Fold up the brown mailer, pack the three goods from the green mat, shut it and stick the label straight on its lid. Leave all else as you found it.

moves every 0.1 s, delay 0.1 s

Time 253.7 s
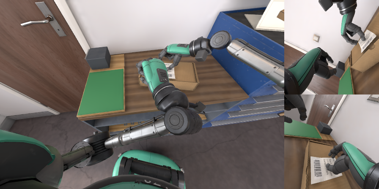C556 R522580345466594509424468557027t515526624i523568626m506568626r490540566l479539560e606553261 L498562315446560558487563423010t515471624i515435625m506457574r490460566l478461560e455599259 E512542

R499509498t501492502
R499508493
R498507487
R498505484
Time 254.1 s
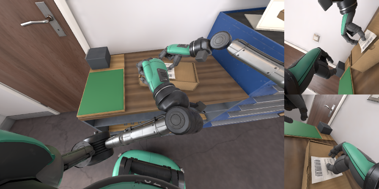C556 R522580343466594509424467557025t513528624i523568626m506568626r490540566l479539560e607553259 L498562315445560558488563423010t515471624i515435625m506457574r490460566l478461560e455599259 E512542

R498505483
R498505484t503490501
R497504484
R498504484t502490501
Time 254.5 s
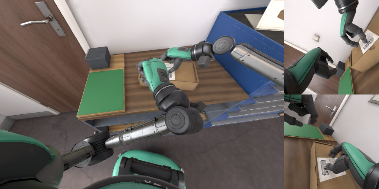C556 R521580337466594509424467557026t514526624i523568626m506568626r490540566l479539560e610553255 L498562315445560558488563423010t515471624i515435625m506457574r490460566l478461560e455599259 E512542

R498504485t502491501
R499504490t502492501
hold
Rt502493501
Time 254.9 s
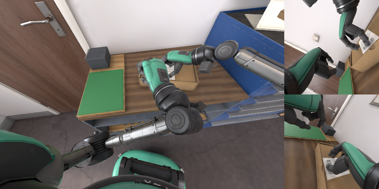C556 R521580332466594509424467557028t514525624i523568626m506568626r490540566l479539560e612553253 L498562315445560558488563423010t515471624i515435625m506457574r490460566l478461560e455599259 E512542

hold
R500498500500500500500t502491501i500503500m500503500
R500486500t502484500i500508500m500509500
R502474500t501482499i500511500m500511500
R515466500499499500500t499495500
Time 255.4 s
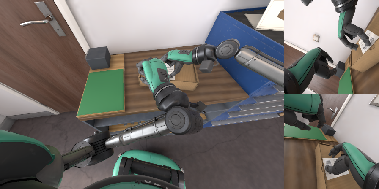C556 R521576332466594508424468557045t516513625i523573626m506573626r490540566l479539560e612551253 L498562315445560558488563423010t515471624i515435625m506457574r490460566l478461560e455599259 E512542

R529465500t499503500
R540470501t499506500
R545476501
R548481502e511491484
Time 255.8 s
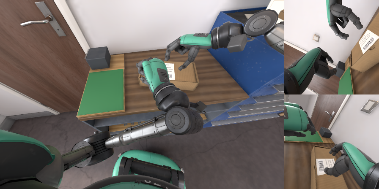C556 R534563332466594508424468556051t515513625i524579626m506579626r490540566l479539560e616546249 L498562315445560558488563423010t515471624i515435625m506457574r490460566l478461560e455599259 E512542

R549485501500499500500e510491485
R550488501e508493487
R547491501e506495490
R530495501
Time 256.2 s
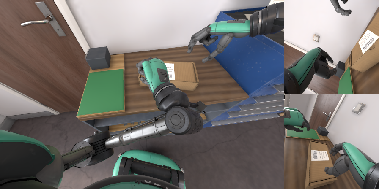C556 R555556333466594508423468555051t515514624i523579626m506579626r490540566l479539560e620543243 L498562315445560558488563423010t515471624i515435625m506457574r490460566l478461560e455599259 E512542

R510498500
Rt500501500
hold
hold
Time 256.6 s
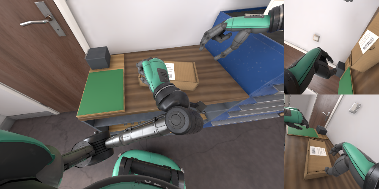C556 R560555333466594507423468555050t515514624i523579626m506579626r490540566l479539560e620543242 L498562315445560558488563423010t515471624i515435625m506457574r490460566l478461560e455599259 E512542

hold
hold
R499501500
hold
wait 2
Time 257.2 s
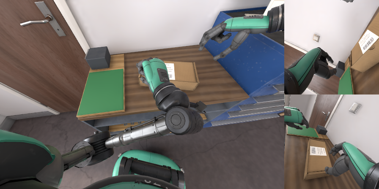C556 R560556333466594507423468555050t515514624i523579626m506579626r490540566l479539560e620543242 L498562315445560558488563423010t515471624i515435625m506457574r490460566l478461560e455599259 E512542

hold
hold
hold
hold
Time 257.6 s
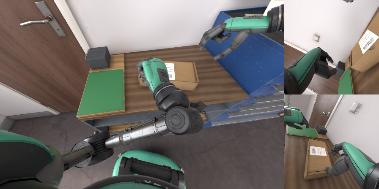C556 R560556333466594507423468555050t515514624i523579626m506579626r490540566l479539560e620543242 L498562315445560558488563423010t515471624i515435625m506457574r490460566l478461560e455599259 E512542

hold
hold
hold
hold
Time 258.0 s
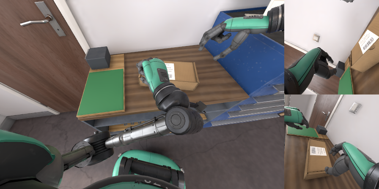C556 R560556333466594507423468555050t515514624i523579626m506579626r490540566l479539560e620543242 L498562315445560558488563423010t515471624i515435625m506457574r490460566l478461560e455599259 E512542

done
